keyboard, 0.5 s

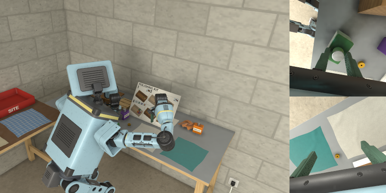R 149 944 1335, 1 100 0, -71 0 71, 110. L -178 1052 1509, 0 100 1, 50 -1 86, 37. Base. Camera 1137, 3 48 88, 100 -6 0

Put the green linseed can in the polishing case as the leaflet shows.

L> a1 w1 x5
